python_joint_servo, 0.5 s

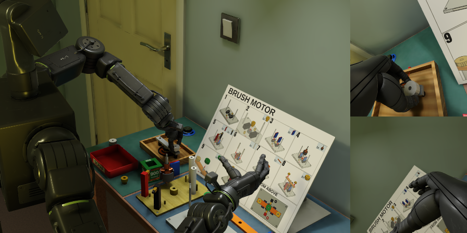R joints -6 53 -3 125 29 -6 119, 505 -220 250, 43 89 16, 90 -43 1, 81, tips 13 -10 103, 18 89 104, 3 90 105, -11 90 102, -24 88 86. L joints 93 42 -116 108 48 -76 112, 536 207 52, -1 -1 -100, -83 -56 2, 12, tips 10 -22 104, 12 -55 105, 5 -38 53, -8 -35 48, -18 -34 44. Torso joints 671. Base. Camera -99 -1059 884, 40 80 -45, 89 -45 0
right.servo_j([-0.099, 0.920, -0.053, 2.174, 0.514, -0.098, 2.079])
right.gripper.move(0.081)
right.move_thumb(0.013, -0.010, 0.103)
right.move_index(0.018, 0.089, 0.104)
right.move_middle(0.003, 0.090, 0.105)
right.move_ring(-0.011, 0.090, 0.102)
right.move_little(-0.024, 0.088, 0.086)
left.servo_j([1.627, 0.734, -2.029, 1.879, 0.841, -1.335, 1.957])
left.gripper.move(0.012)
left.move_thumb(0.010, -0.022, 0.104)
left.move_index(0.012, -0.055, 0.105)
left.move_middle(0.005, -0.038, 0.053)
left.move_ring(-0.008, -0.035, 0.048)
left.move_little(-0.018, -0.034, 0.044)
torso.move(0.671)
base.move(0.000, 0.000, 0.000)

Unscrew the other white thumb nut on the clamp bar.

right.servo_j([-0.097, 0.924, -0.056, 2.174, 0.495, -0.098, 2.101])
left.servo_j([1.814, 0.420, -2.315, 1.662, 1.310, -1.418, 2.503])
left.gripper.move(0.000)
left.move_thumb(0.016, -0.039, 0.099)
left.move_index(0.016, -0.036, 0.099)
left.move_ring(-0.009, -0.036, 0.047)
left.move_little(-0.018, -0.035, 0.043)
